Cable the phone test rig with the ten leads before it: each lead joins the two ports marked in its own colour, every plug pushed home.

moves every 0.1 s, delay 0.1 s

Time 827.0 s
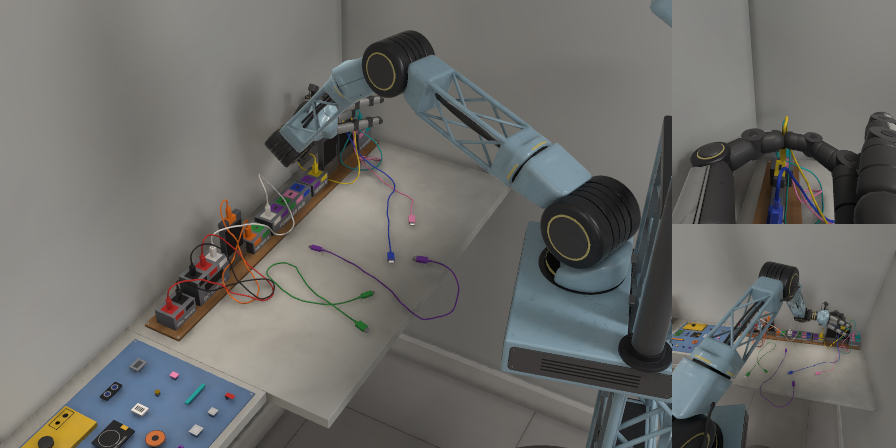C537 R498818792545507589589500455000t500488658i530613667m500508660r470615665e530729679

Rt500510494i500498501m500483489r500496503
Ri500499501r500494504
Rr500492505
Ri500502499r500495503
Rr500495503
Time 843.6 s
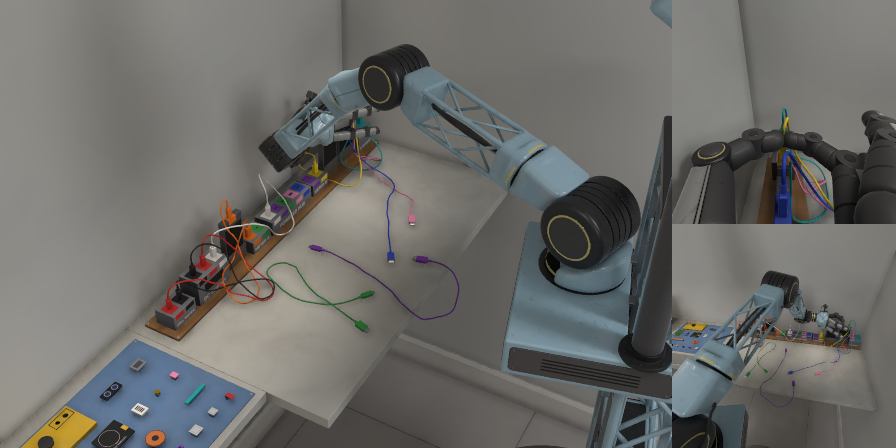C537 R498823792550507586586505449000t500488659i530606670m500508661r470615665e529737680

R499500499
Rt500516489i500498501m500475481
hold
Rt500517488i500498502m500473480r500504497
R500500500i500498502r500504497
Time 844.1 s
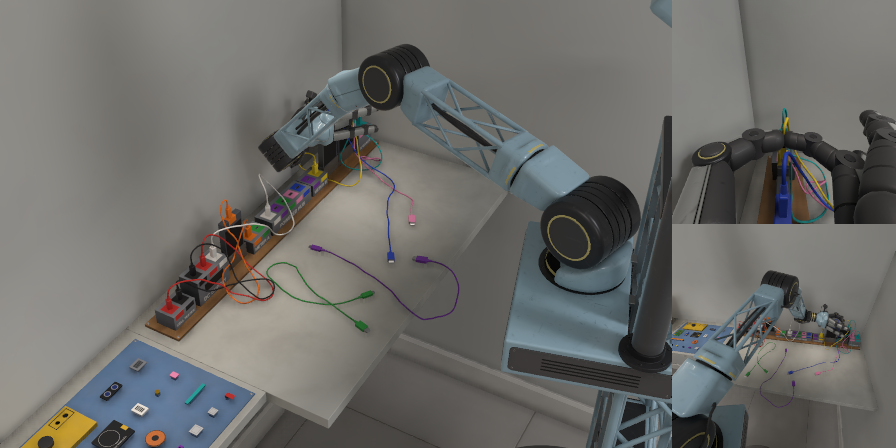C537 R498823792550507586586505449000t500489659i530604671m500508661r470608670e528737680

Rt500518488i500497502m500472479
Rt500518487m500471478
Rm500472478r500505496
Rt500512490i500505497m500479484r500509494
Rt500501496i500516490m500496494r500508494
R498499497t500493499i500522485m500507498r500516488
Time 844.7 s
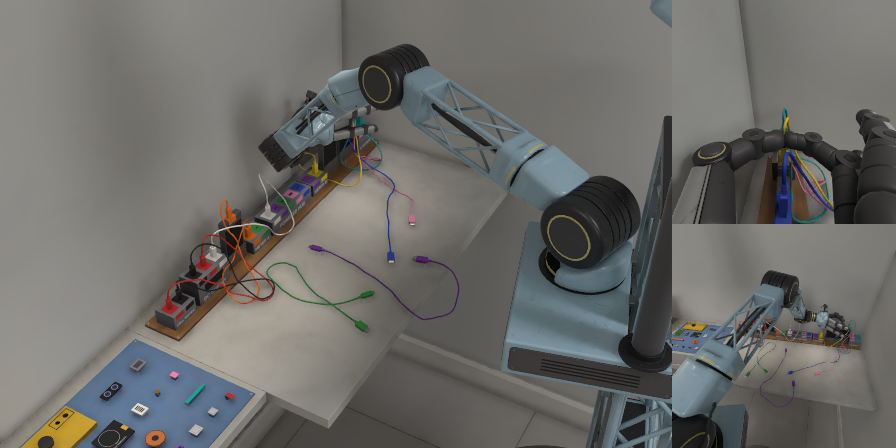C537 R498823792550507586586505449000t500488659i530604672m500508661r470610669e529737680

R496498493t500492500i500516489m500510499
R496496494t500492500i500509492m500510500
R500492499t500496500m500505501r500505496
R502484500t500499500r500504496
R500478496
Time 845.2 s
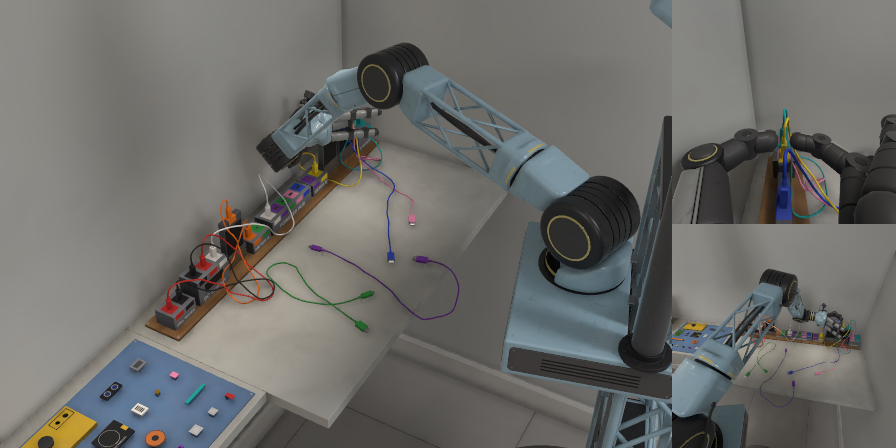C537 R497821791550507586586504449015t500480657i530624657m500518660r470622659e529734679

R501477488500500501500r500502498
R504482481499501504500
R504488465496502514500
R501493451493503524500
R498500445491505530500
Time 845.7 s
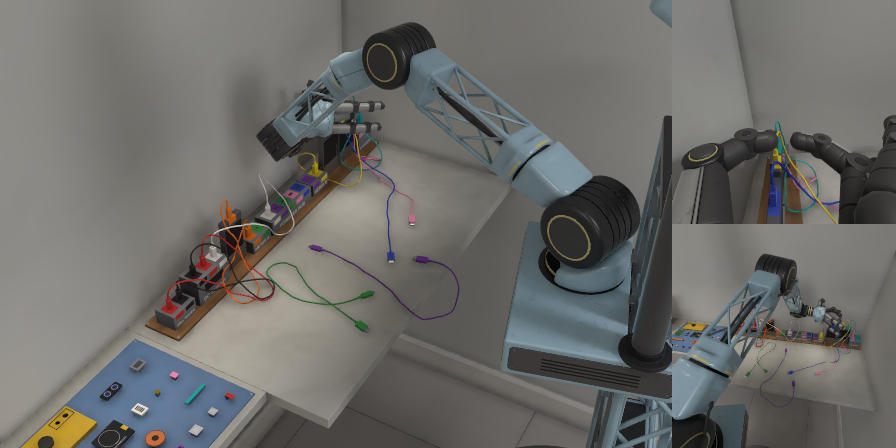C537 R498812780550517585584514448014t500481658i530625657m500518660r470625657e534714675

R496507448489507532500
R494513453488509532500
R493514454487511532500
R493516455487513531500
R493518456486515530500
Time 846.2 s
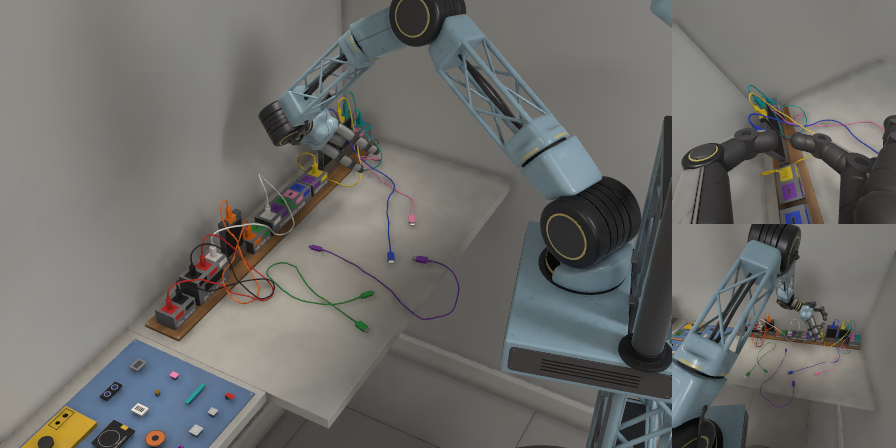C537 R495818753540557572558545432014t500481658i530625657m500518660r470625657e547695673

R492520457485516528500
R492521457484517527500
R492522457483519526500
R492523458481520525500
R492525459480521523500e530504522
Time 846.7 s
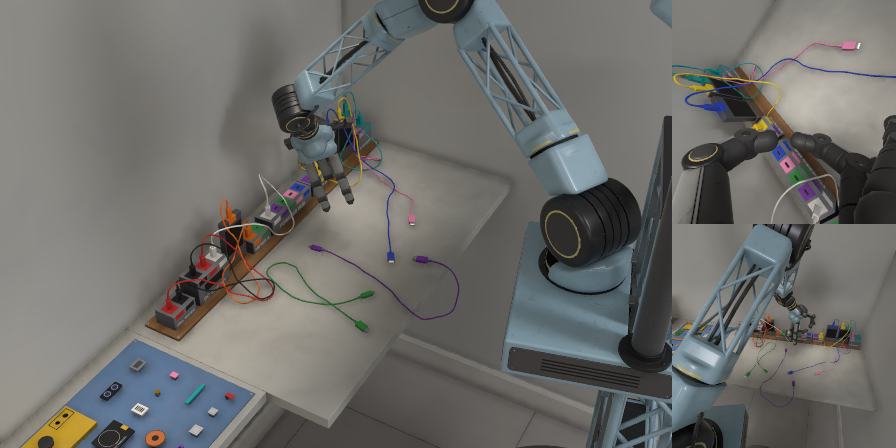C537 R491829730522588543511541410014t500481658i530625657m500518660r470625657e561689677

R492528458480522521500e530510525
R492532457479522519500
R491535457478522517500
R492537461480519514500
R493539466483516511500
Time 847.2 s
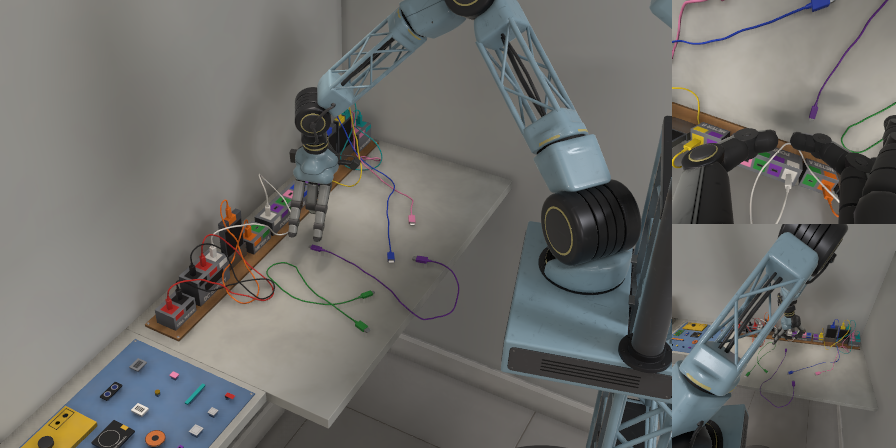C537 R487845706500600505465505406014t500481658i530625657m500518660r470625657e572697690

R495533477489509506500
R497523489495504503500
R498512497
hold
hold
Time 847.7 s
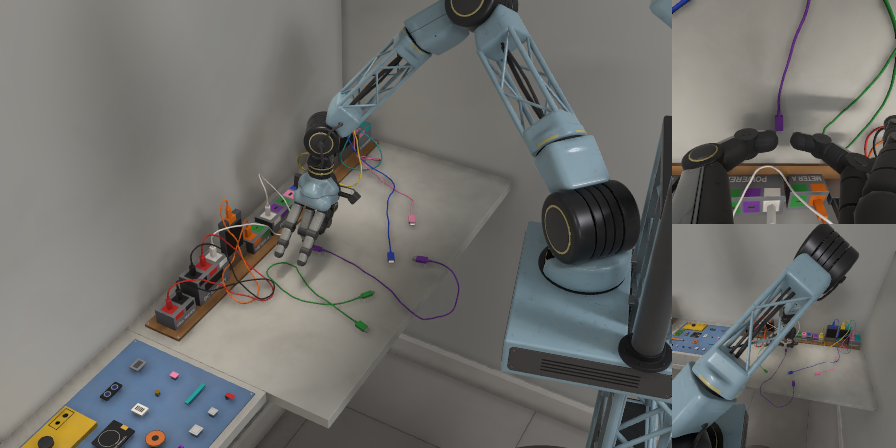C537 R485857698492599493454491412014t500481658i530625657m500518660r470625657e572705694

R501500500
hold
hold
hold
R503504499500498500500
R507508497500497500500
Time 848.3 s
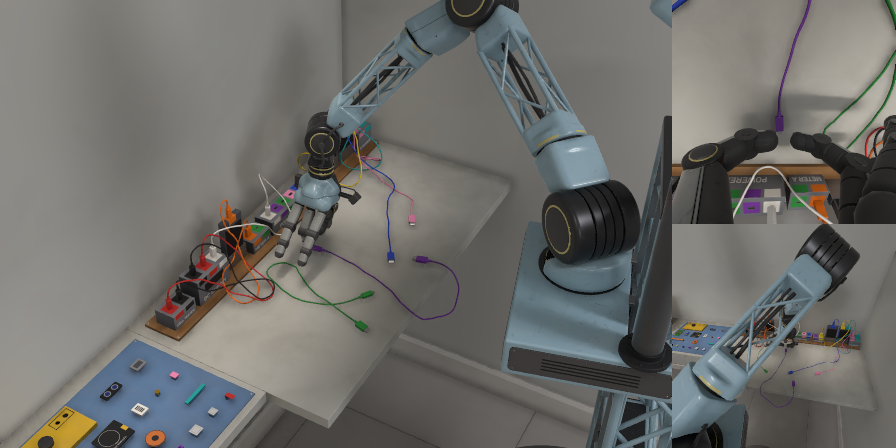C537 R485857698492599493455490411014t500481658i530625657m500518660r470625657e572705695

R509511497500497500500
R509511497500497500500
R507511498500497500500
R506510498500498500500
R505509499500499500500
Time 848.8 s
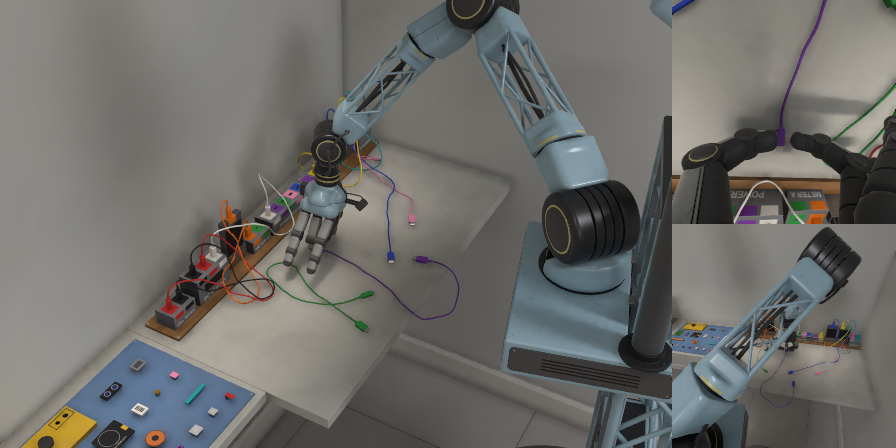C537 R489862697493599493460490409014t500481658i530625657m500518660r470625657e573707696

R503508499500499500500
R500508500
R499507500
R500506500
R500504500
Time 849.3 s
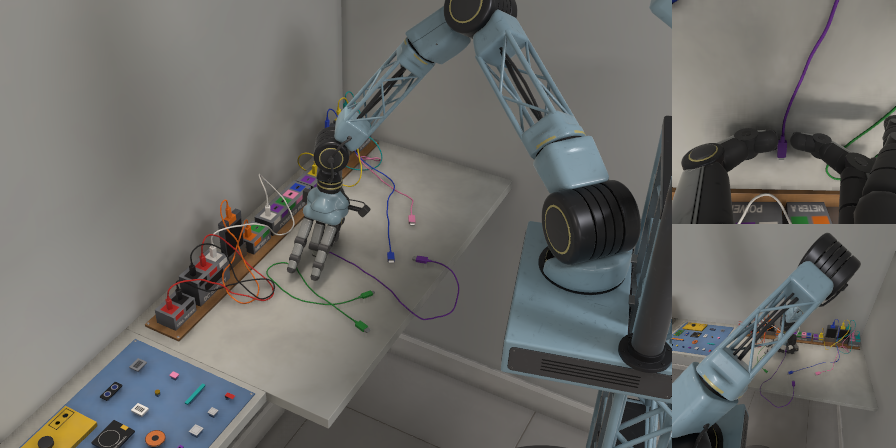C537 R490867696493599492461490409014t500481658i530625657m500518660r470625657e572710697

R500504500
R500503500
R500503499t500499501
hold
hold
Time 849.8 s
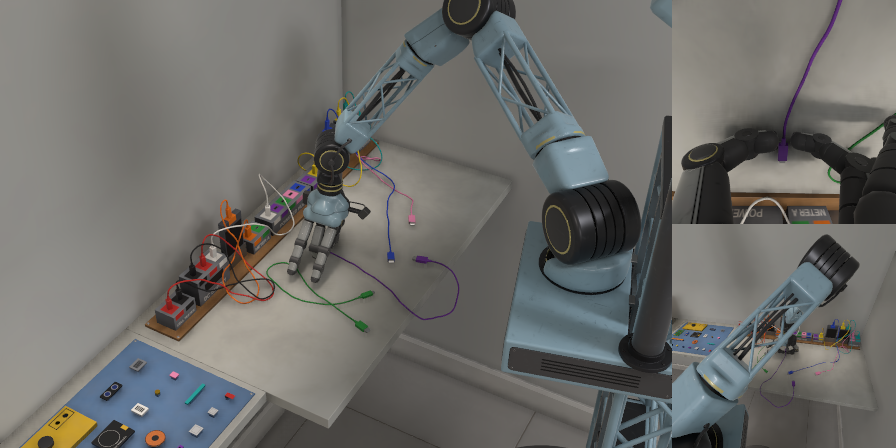C537 R490868697493599493461491409014t500481657i530625657m500518660r470625657e571710697

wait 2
R500502499t500498502
R500501499t500500502m500498500
Rt500504501m500495500
Rm500495500
Rt500504500m500495500
Rt500503501m500495500
Rt500503501m500495500
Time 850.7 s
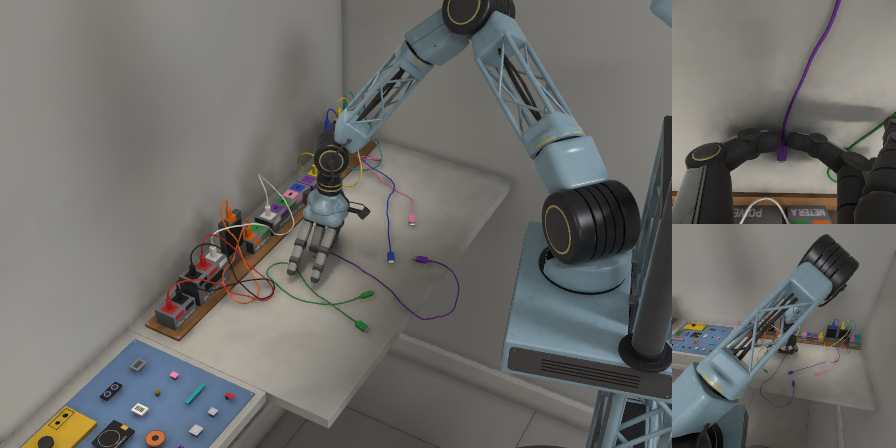C537 R490868696493599493461491409005t500485657i530625657m500512660r470625657e571710697

Rt500503501m500495500
Rt500504500
Rt500499500m500499499
Rt500506496i500497503m500487492r500496503
Rt500514490i500494505m500476482r500493506
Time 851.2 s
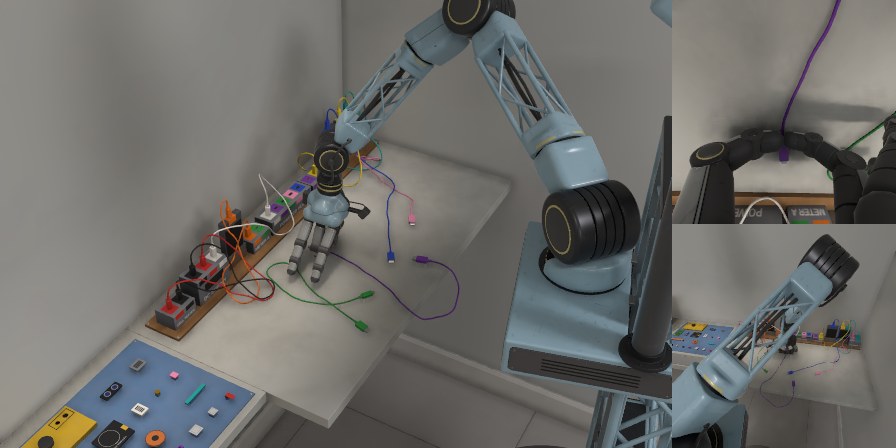C537 R490868696493599493461490409000t500487658i530625657m500508660r470625657e571710697

R500502500t500520486i500493506m500469474r500493506
R500501500i500492506m500469475r500492506
R500499500i500492506r500492506
R500496500t500519488i500492506m500470477r500492506
R500492500t500517489i500492505m500473480r500492505
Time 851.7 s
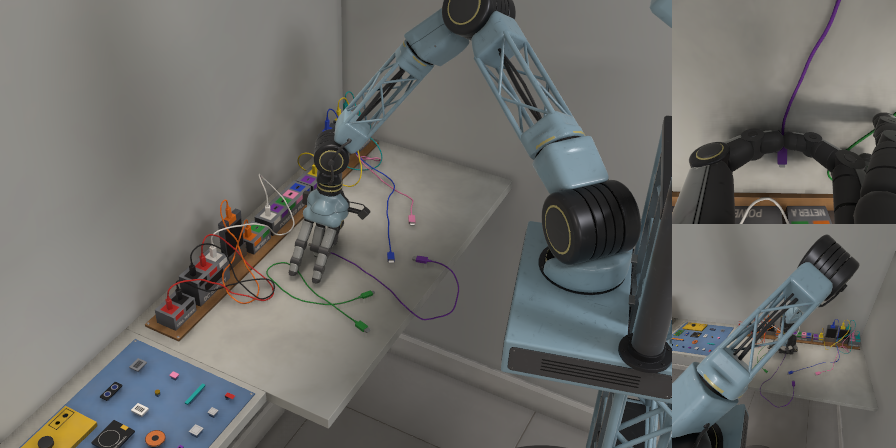C537 R490867696493599493461490409000t500488657i530614665m500507660r470613666e571710697

R500489499t500514491i500492505m500477484r500492505
R500487499t500511493i500492505m500481488r500492505
R500484500t500509495i500492505m500485491r500492505
R501480500t500507496i500492504m500489493r500494503
R501479500i500497501m500488493r500499500
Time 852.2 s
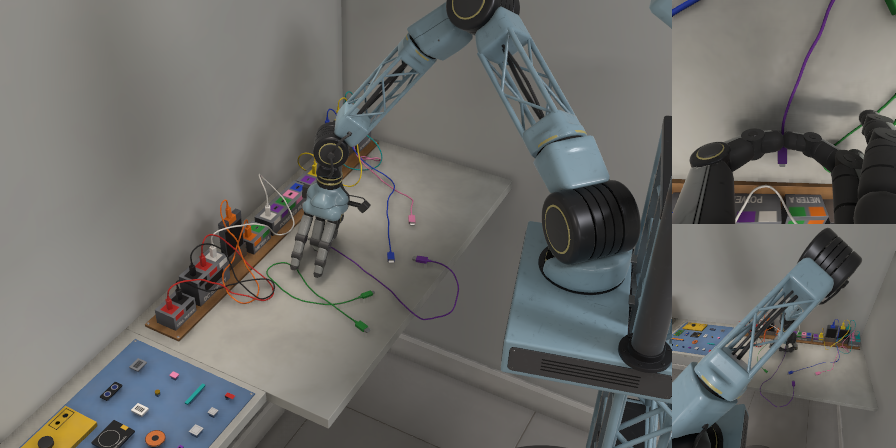C537 R490861696493599493461490409000t500488658i530602673m500507661r470601674e574705695

R500481500
R499484500t500508495i500503499m500487492
R500490500
Rt500509495i500500501m500485491r500499500
hold
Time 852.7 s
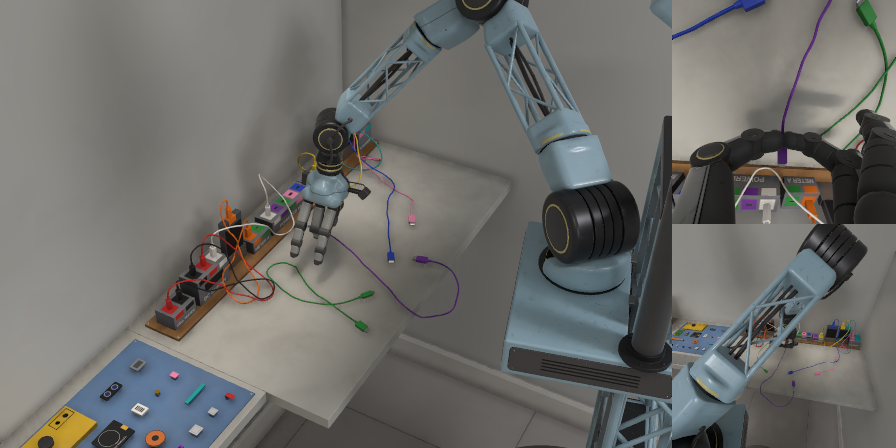C537 R490853696493599493461490409000t500488658i530602673m500507661r470601673e577701694

Rt500510494m500484490r500498501
Ri500500499m500483489r500497502
hold
Rt500511493i500499500r500496502
Ri500495502
